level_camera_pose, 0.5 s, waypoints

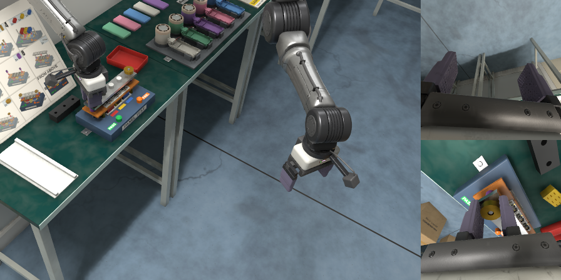R -229 911 919, 0 100 0, -58 0 82, 27. L 318 810 623, 0 100 0, -88 0 -48, 94. Base. Camera 1022, 9 75 66, 99 -12 0
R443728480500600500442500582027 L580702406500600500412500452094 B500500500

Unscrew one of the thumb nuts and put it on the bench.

R443728480500600500403500478016
